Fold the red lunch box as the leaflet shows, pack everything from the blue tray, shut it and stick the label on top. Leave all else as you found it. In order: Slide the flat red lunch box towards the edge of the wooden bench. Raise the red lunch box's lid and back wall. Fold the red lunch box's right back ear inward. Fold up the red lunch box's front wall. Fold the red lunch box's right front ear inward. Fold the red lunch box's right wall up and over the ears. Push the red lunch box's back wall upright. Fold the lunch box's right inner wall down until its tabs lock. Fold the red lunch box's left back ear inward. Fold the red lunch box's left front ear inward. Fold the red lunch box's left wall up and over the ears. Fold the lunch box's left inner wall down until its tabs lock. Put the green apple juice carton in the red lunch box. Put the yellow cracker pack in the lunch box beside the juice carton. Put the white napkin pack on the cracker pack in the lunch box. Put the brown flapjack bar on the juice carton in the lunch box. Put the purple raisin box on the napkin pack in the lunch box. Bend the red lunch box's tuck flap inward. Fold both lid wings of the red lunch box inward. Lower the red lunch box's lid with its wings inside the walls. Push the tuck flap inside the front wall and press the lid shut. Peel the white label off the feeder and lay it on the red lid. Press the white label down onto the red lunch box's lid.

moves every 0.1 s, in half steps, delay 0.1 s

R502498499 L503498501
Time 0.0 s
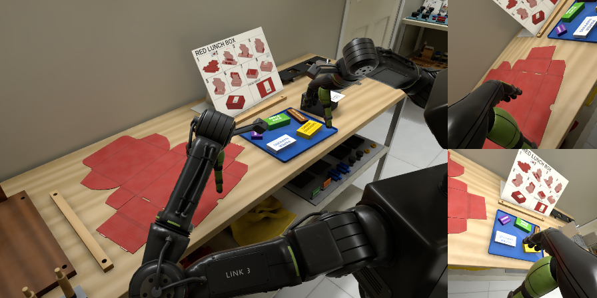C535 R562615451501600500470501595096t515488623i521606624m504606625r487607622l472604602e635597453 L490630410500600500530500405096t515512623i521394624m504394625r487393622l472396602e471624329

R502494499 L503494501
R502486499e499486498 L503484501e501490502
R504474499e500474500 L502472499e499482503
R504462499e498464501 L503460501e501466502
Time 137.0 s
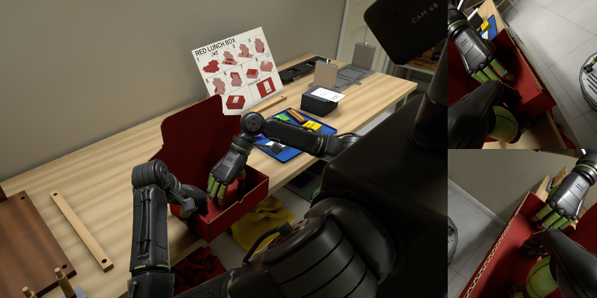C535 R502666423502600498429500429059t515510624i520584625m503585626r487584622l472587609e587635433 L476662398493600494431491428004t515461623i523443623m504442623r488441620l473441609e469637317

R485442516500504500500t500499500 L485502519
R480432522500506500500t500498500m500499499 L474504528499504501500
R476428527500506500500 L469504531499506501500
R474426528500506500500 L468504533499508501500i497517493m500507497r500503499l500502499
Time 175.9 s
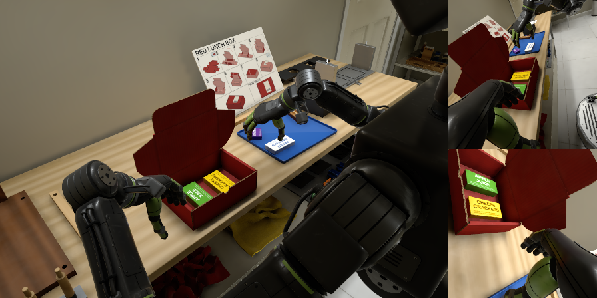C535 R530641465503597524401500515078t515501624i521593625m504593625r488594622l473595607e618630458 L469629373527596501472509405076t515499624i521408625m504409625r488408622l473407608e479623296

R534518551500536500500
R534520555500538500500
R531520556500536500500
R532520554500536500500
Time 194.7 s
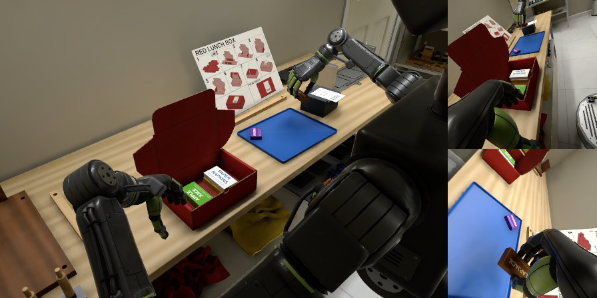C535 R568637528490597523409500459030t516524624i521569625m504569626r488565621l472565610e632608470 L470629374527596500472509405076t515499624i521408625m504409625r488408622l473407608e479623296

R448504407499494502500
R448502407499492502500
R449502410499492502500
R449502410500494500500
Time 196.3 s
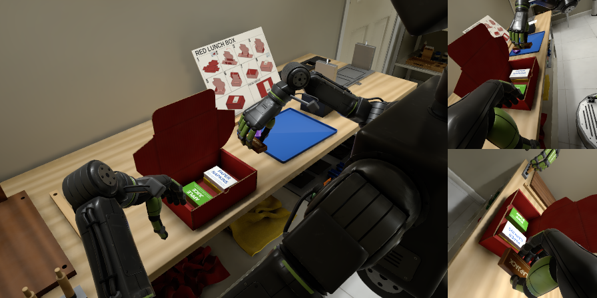C535 R517639450486597520418500442030t515524624i521569625m504569626r488565621l472565610e606625460 L469629374527596500472509405076t515499624i521408625m504409625r488408622l473407608e479623296

R425500433500494500500
R424500435500494500500
R424500435501494503500
R424500435501494503500
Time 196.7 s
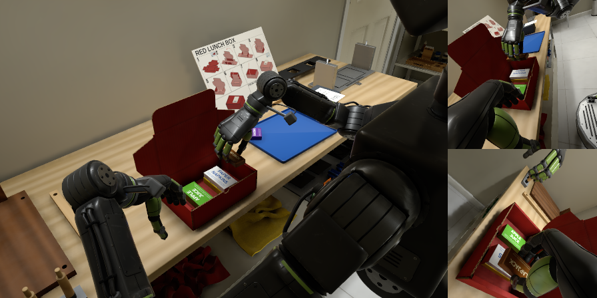C535 R499640435486597519421501439030t515524624i521569625m504569626r488565621l472565610e588624454 L469629373527596500472509405076t515499624i521408625m504409625r488408622l473407608e479623296

R424504435499494502500
R428512440499494502500
R451532461
R473548483501498503500
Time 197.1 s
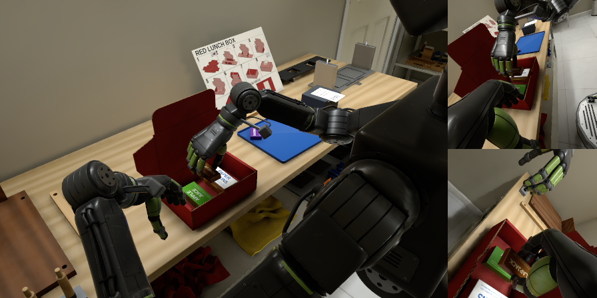C535 R483643422485597518424500435030t515524624i521569625m504569626r488565621l472565610e575622445 L469629373527596500472509405076t515499624i521408625m504409625r488408622l473407608e479623296

R491560500
R498560504
R503544504
R502524501
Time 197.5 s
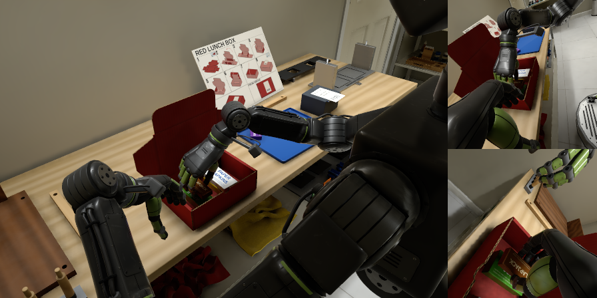C535 R480654421484597519424500435030t515524624i521569625m504569626r488565621l472565610e576626443 L469629374527596500472509405076t515499624i521408625m504409625r488408622l473407608e479623296

R502516501500500500500t498517496m501494498
R502514501
hold
R504504500
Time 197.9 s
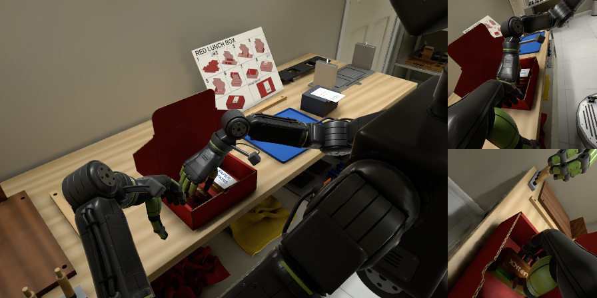C535 R480659421484597518424500435030t514524624i521569625m504569625r488565621l472565610e576628442 L469629373527596501472509405076t515499624i521408625m504409625r488408622l473407608e479623296

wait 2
Rt500509498i500496499m500497499r500499500
Rt501500500i500500501m500499500r500499500
Rt500498500i500502500m500502500r500502500l500502500
Rt500496500i500504500m500504500r500505500l500505500
Rt500493500i500509500m500509500r500513500l500512500
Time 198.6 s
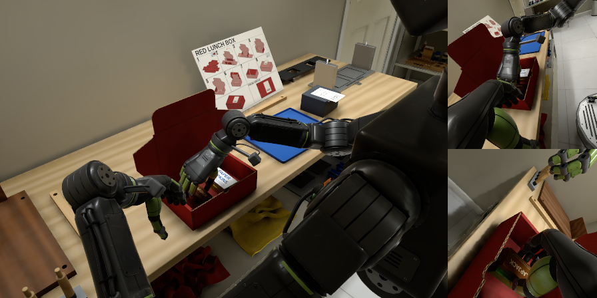C535 R480659421484597519424500435035t514521624i520571626m504571625r488566621l472567610e577628442 L469629373527596501472509405076t515499624i521408625m504409625r488408622l473407608e479623296

Ri500507500r500514500l500513500
Rr500510500l500510499
Rt500499500m500501500r500503500
hold
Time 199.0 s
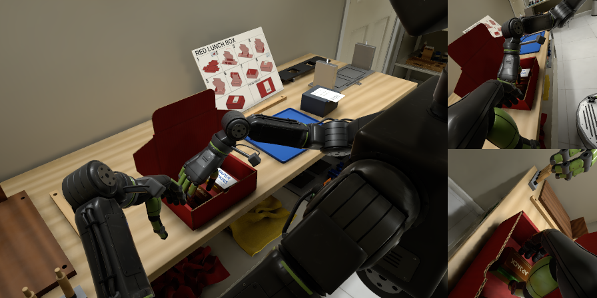C535 R480659421484597519424500435048t514515624i521578626m504578626r487579621l472579609e577628442 L469629374527596501472509405076t515499624i521408625m504409625r488408622l473407608e479623296

hold
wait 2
R503486499
R503466499
R503464499
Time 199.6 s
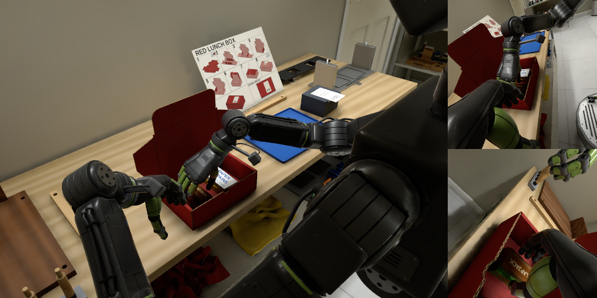C535 R480656421484597519424500435048t514515624i521578626m504578626r487579621l472580609e576627442 L469629373527596501472509405076t515499624i521408625m504409625r488408622l473407608e479623296

R503480499
hold
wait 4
R504498502
hold
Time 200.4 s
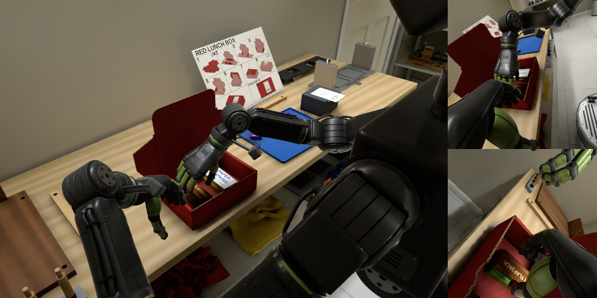C535 R480654421484597519424500435048t514515624i521578626m504578626r487579621l472580609e576626443 L469629373527596501472509405076t515499624i521408625m504409625r488408622l473407608e479623296

hold
hold
R510454499t501494500i500506500m500506500r500505500l501503501
R521414503500504500500
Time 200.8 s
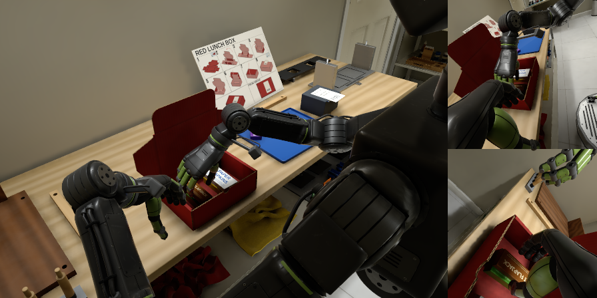C535 R481653421485597518424500435048t514515624i521578626m504578626r487579621l472581609e576626443 L469629373527596501472509405076t515499624i521408625m504409625r488408622l473407608e479623296

R547426526500510500500l500503500
R572462551500516500500r500502500l500503500
R585484565500520500500
R586494568498522499500l500502500
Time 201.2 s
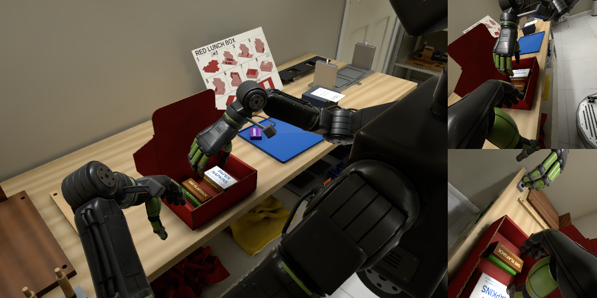C535 R494640431486597520418500443059t515510624i521584626m504584626r487584621l473586610e585625452 L469629373527596501472509405076t515499624i521408625m504409625r488408622l473407608e479623296

R585496570498522499500e577518526
R585498570501522498500
R585498570501522498500
R584498571500522500500
